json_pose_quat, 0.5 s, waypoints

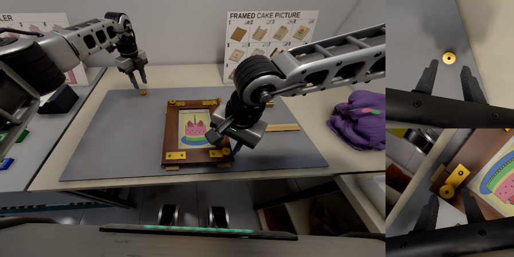R 301 -90 80, 0 1 -100, 55 84 0, 38. L 613 255 70, -1 0 -100, 86 -51 0, 38. Base. Head 2 53. Camera 114 3 407, 60 2 -80, 4 -100 0
{"right": {"position": [0.301, -0.090, 0.080], "rotation": [0.003, -0.285, -0.959, -0.003], "gripper": 0.038}, "left": {"position": [0.613, 0.255, 0.070], "rotation": [0.001, -0.869, -0.495, 0.003], "gripper": 0.038}, "base": [0.000, 0.000, 0.000], "head": [0.036, 0.925]}

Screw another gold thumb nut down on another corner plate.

{"right": {"position": [0.489, -0.099, 0.086], "rotation": [0.000, -0.055, -0.998, -0.002], "gripper": 0.041}, "head": [0.035, 0.923]}
